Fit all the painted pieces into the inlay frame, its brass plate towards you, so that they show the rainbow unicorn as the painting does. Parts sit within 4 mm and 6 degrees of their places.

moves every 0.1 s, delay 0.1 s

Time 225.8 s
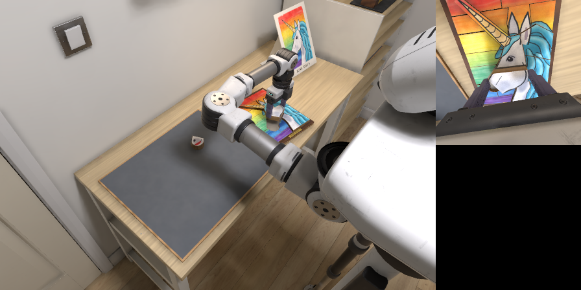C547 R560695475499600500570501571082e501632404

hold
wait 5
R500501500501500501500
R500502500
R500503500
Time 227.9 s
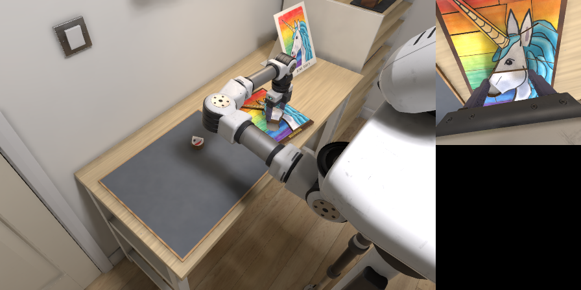C547 R560700475499600500570501572082e502635405

R500504500
hold
R500501500
hold
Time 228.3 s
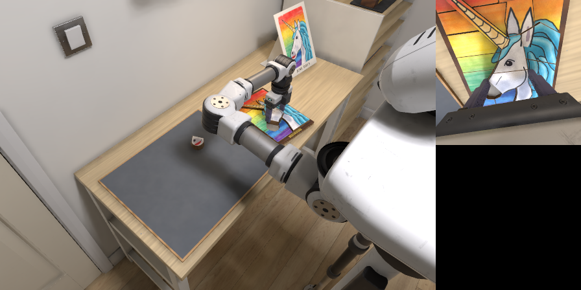C547 R560701475500600500570500571082e501636405

hold
hold
hold
R500500500500500500514
R500500500500500500505
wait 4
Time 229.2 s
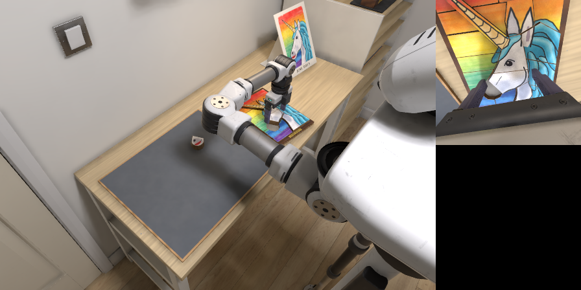C547 R560701475500600500570500571094e501636405

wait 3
R500498500
R500495500
R500491500
R498488499
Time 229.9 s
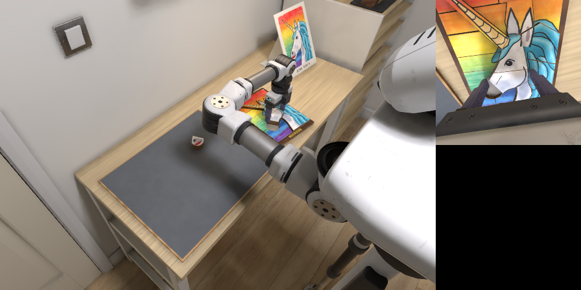C547 R560701475500600500570500571087e501636405

R495486497500501500500
R489487494500504500471
R481492491500506500500
R471496487500509500500
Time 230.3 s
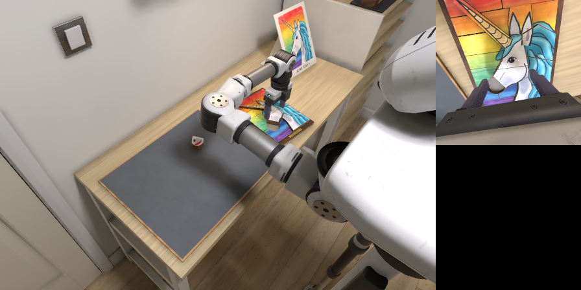C547 R558695474500600500572500570087e500633403

R461499483500513500500
R453499478500516500500
R446500474500518500500
R440500472500519500500
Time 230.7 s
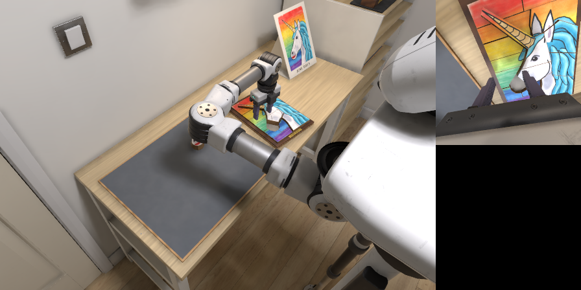C547 R543694467500600501582500557058e492633391

R438500471500520501500
R437500471499521501500
R438500471499521501500e486506455
R439502472499520500500
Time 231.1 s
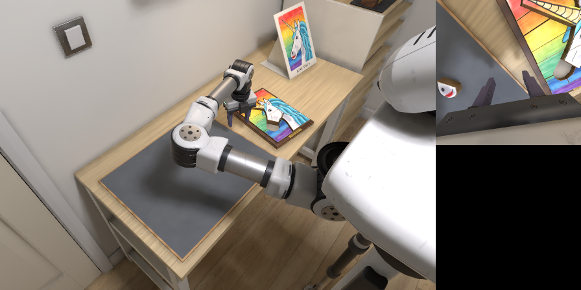C547 R518694456500600500595500531058e483633371

R442503473500519500500
R448505476500517500500
R456506480500515501500
R466506484500511501500
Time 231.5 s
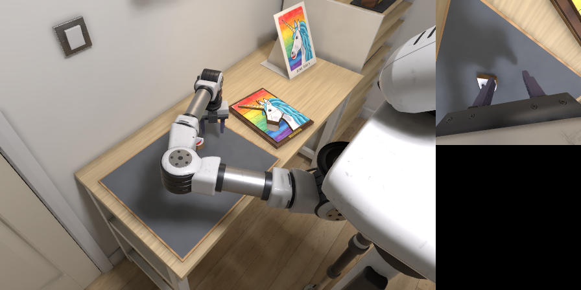C547 R494695445500600500600500505058e479636355

R476506489500508501500
R485504493499505500500
R492503496499503500500
hold
